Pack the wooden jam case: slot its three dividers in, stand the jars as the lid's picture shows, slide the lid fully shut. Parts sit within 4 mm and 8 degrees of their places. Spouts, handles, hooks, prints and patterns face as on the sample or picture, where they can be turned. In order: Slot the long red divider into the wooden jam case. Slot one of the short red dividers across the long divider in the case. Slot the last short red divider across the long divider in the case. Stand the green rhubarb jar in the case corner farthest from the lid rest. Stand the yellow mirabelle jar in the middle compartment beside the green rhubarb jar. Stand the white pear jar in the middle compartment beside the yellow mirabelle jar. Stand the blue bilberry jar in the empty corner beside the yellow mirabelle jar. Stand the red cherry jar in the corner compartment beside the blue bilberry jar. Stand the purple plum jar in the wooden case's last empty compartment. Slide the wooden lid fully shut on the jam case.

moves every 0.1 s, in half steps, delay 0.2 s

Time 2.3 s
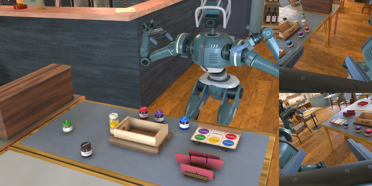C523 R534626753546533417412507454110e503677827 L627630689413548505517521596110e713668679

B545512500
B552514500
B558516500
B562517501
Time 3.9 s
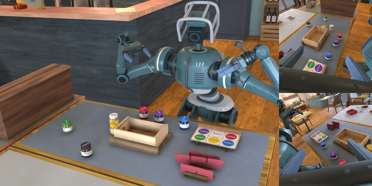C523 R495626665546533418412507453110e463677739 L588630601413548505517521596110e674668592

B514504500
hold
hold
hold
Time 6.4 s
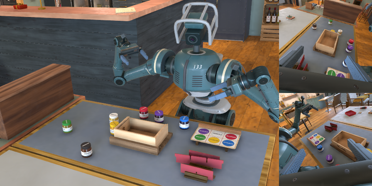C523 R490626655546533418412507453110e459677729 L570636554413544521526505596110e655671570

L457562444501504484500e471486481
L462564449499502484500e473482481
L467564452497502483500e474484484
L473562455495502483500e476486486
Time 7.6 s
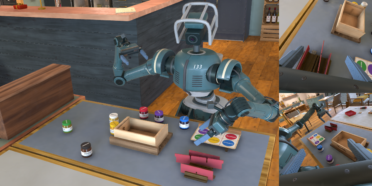C523 R490626655546533418412507453110e459677729 L552671525432570523532500595110e639662561

L501504496
hold
hold
hold
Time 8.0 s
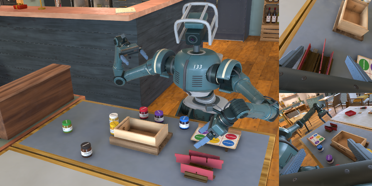C523 R490626655546533418412507453110e459677729 L552673524434572523532500595110e638662560

L500514502500500500460
L500532502500500500460
L500552500500500500460
L498562500500500500460
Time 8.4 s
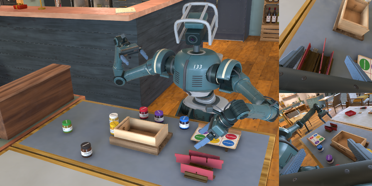C523 R490626655546533418412507453110e459677729 L553674524434572522532500595107e638662560

L498554500500500500460
L500538500500500500460
L502520500500500500460
L500508500500500500468
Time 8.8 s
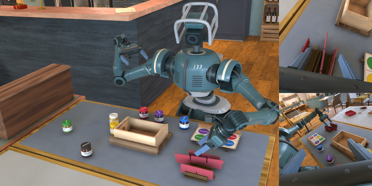C523 R490626655546533418412507453110e459677729 L552685524434572523532500595071e640666562

L500500500
hold
L500500500500500500485
L498510500500498500500
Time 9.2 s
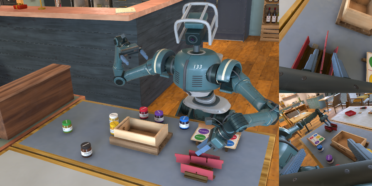C523 R490626655546533418412507453110e459677729 L552688524434572523532500595035e641667562

L493528503
L491540505500498500500
L487540506
L485534504
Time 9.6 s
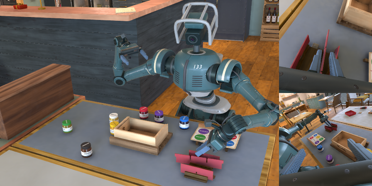C523 R490626655546533418412507453110e459677729 L552691524434572522531500595020e641668562

L487528504
L491520503
hold
hold
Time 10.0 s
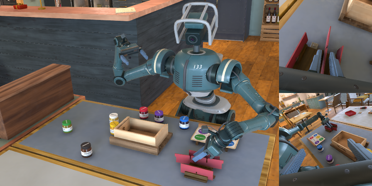C523 R490626655546533418412507453110e459677729 L549698525434572522531500595020e640671563

L502500500500498500480
hold
hold
hold
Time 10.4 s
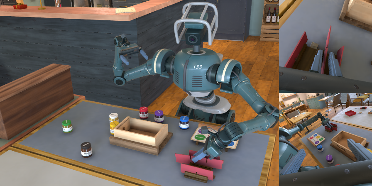C523 R490626655546533418412507453110e459677729 L549699525434572521530500595012e640671563

hold
hold
L500482500
L498460500
L498434502
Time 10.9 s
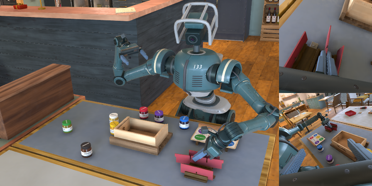C523 R490626655546533418412507453110e459677729 L549699525434572521530500595002e640671563

L492418509500502500500
L468416531498504500500
L442426557500504500500
L420458580500506500500
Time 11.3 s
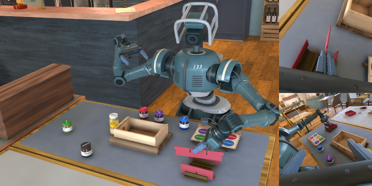C523 R490626655546533418412507453110e459677729 L548687526434572521531500595002e639667562

L410486591500508500500
L405500594500508500500
L405502594500506500500
L405502594500506500500
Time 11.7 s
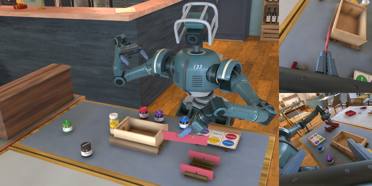C523 R490626655546533418412507453110e459677729 L533677541435572524535500594002e630666559

L405502596500506500500
L405502594500508500500
L405502594500508502500
L408502590500506502500
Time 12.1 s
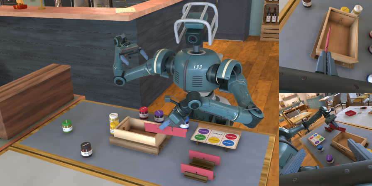C523 R490626655546533418412507453110e459677729 L516677558436573526538500592002e615668558

L415502585500506500500
L434500568
L454502547500502500500
L478500523500502502500
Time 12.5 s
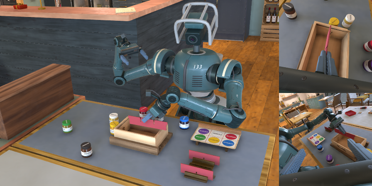C523 R490626655546533418412507453110e459677729 L494678579438572530544500590002e596667560

L493500507
hold
hold
L502508498500500498500
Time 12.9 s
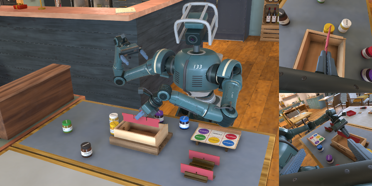C523 R490626655546533418412507453110e459677729 L487678586438572531545501589002e590667562

L503516494501498496500
L505524495499498494500
L502526498497500493500
L502526500497500493500
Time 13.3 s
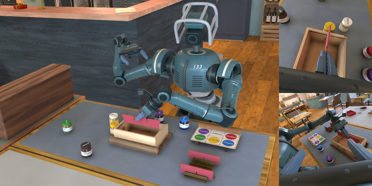C523 R490626655546533418412507453110e459677729 L488680585439573531545499590002e590667562

L500526500497500493500
L500524500
L498520500
L496512501
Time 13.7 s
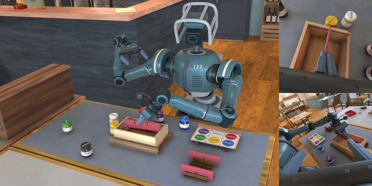C523 R490626655546533418412507453110e459677729 L488685585442576529545499590002e590668563

L493506503
L495504503503500505500
L498506502504500511500
L500510500505500509500
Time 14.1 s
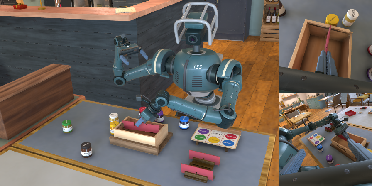C523 R490626655546533418412507453110e459677729 L487688585443577529545499589002e589669563

L500516500
L498522500
L500528500
L500532502500500500500
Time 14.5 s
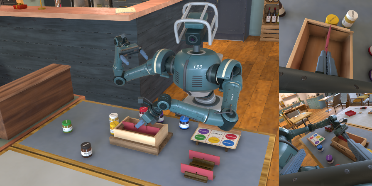C523 R490626655546533418412507453110e459677729 L487690585439573531545499589002e592673564

L500532500500500502500
L500530500502500502500
L500528500
L500518500
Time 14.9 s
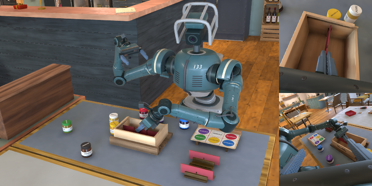C523 R490626655546533418412507453110e459677729 L487696585438572531545499589002e593676564

hold
hold
L500500500
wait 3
L500500500500500500511
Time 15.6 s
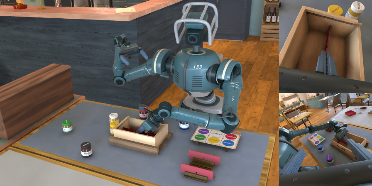C523 R490626655546533418412507453110e459677729 L487699585438572532545499589002e594677565

hold
hold
hold
hold
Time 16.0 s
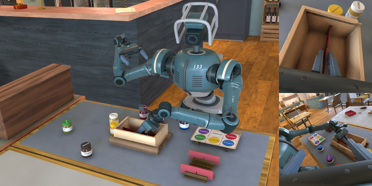C523 R490626655546533418412507453110e459677729 L487699585438572532545499589013e594677565

L500488500
L500470500
L500452500
L502442500
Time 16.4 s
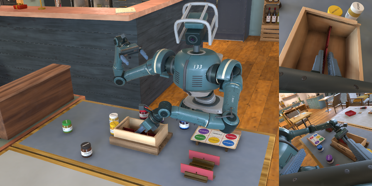C523 R490626655546533418412507453110e459677729 L487698585438572532545499589013e593677565

L502438500
L502436498
L521444485
L546458465500500500517
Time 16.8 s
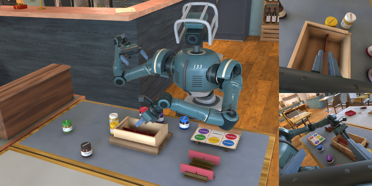C523 R490626655546533418412507453110e459677729 L487686585438572532545499589013e592672563

L574478443
L590496432
L595506427
L597508427
